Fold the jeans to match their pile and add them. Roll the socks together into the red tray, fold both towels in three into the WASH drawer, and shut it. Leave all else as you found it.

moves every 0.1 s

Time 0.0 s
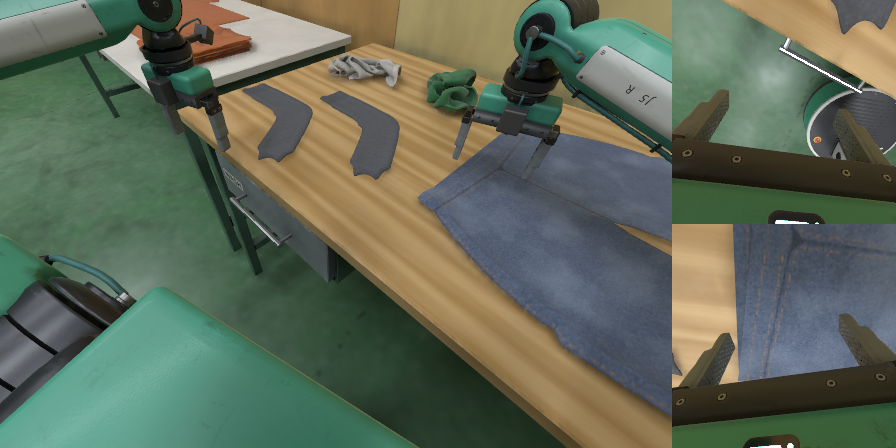C547 R570583362500600500588500452110e618549284 L437578374500600500587500451110e366534314 E530548

R500499499 L500499498
E491499
E467495
E434491
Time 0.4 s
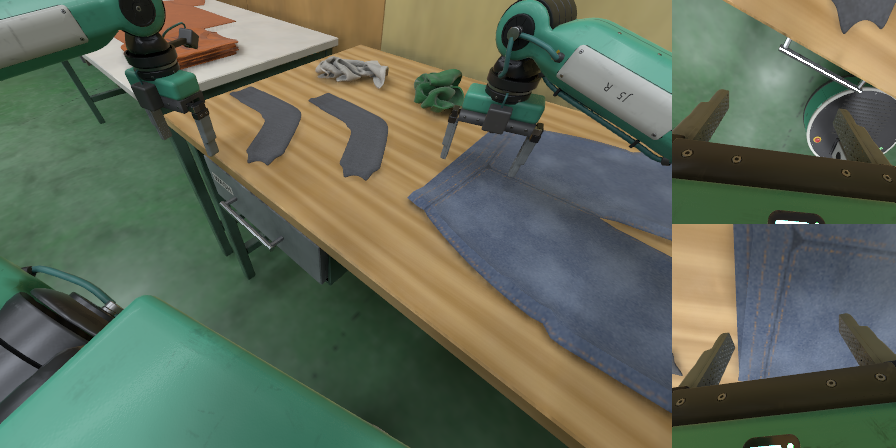C547 R561583366500600500591500458110e614549292 L428579369500600500590500457110e361534305 E526547

E399486
E374482
E361481
E365481
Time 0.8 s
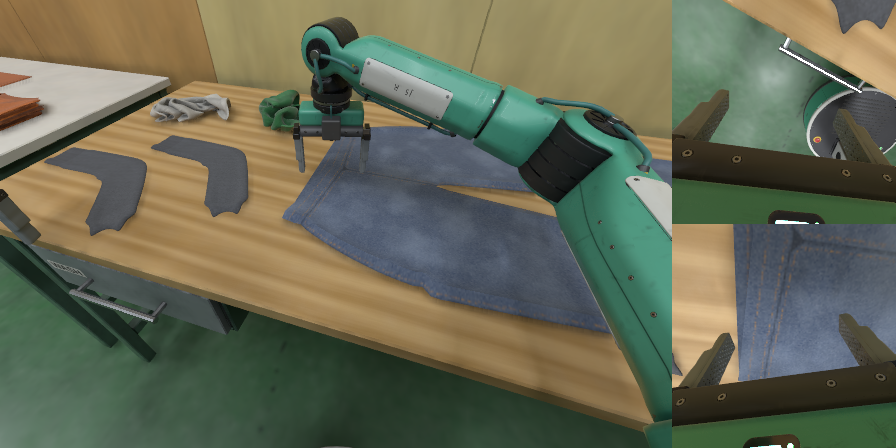C543 R487585377500600500600500508110e570550338 L369580314500600500600500507110e343536225 E496543

E383484
E415488
hold
hold
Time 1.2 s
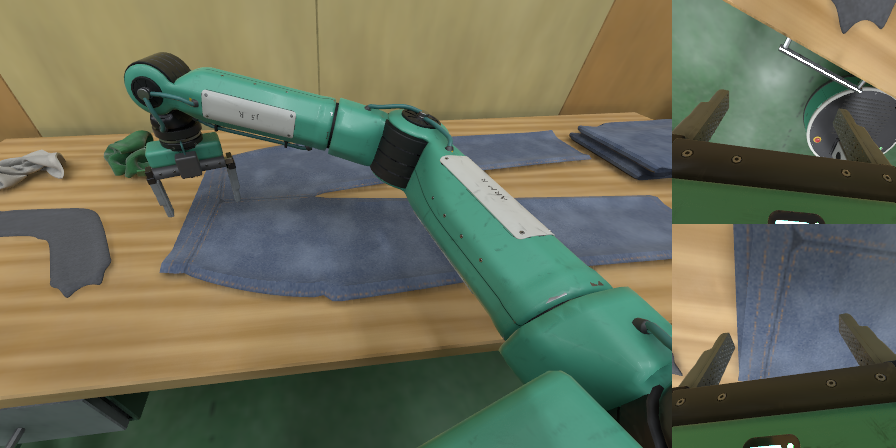C540 R437586362500600500591500542110e528551355 L348581262500600500591500541110e355537169 E476540

hold
hold
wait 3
L501498499
R502496500e499498500 L501496499e500495501
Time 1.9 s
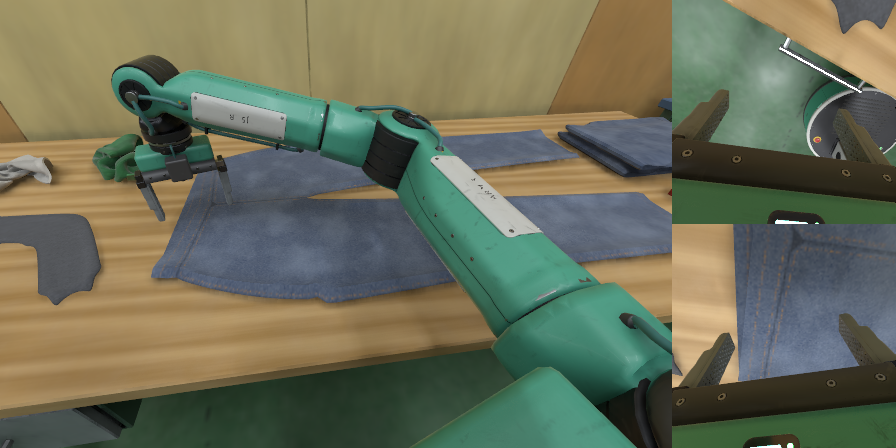C540 R435586361500600500590500544110e526551355 L348581259500600500590500543110e355537167 E475540

R502492500e499493500 L501491499e500490501
R501487499e499489500 L501487499e500486502
R501484499e498485499 L501483499e500483502
R501480499e498482499 L501480500e500479502
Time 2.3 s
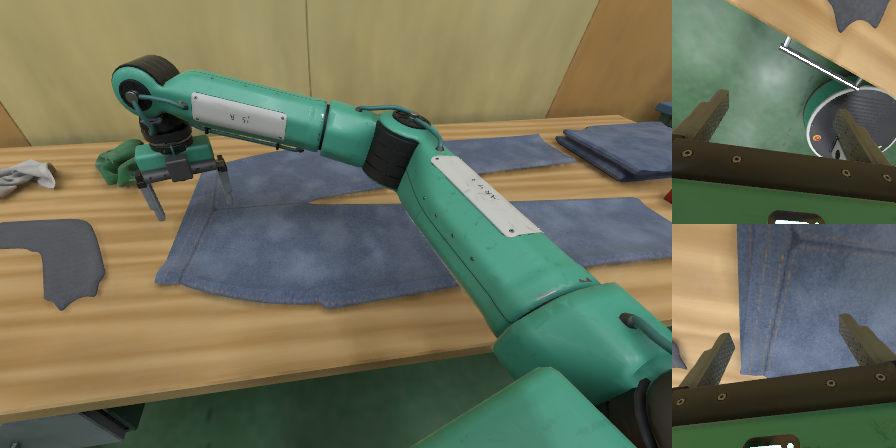C540 R435586361500600500590500544110e526551355 L348581259500600500590500543110e356537167 E475540

R501476500e498479499 L501476500e500475502
R501473499e498477499 L502473499e501473501
R502476499e498478499 L502475498e501476501
R502478499e498481499 L501478499e500478501
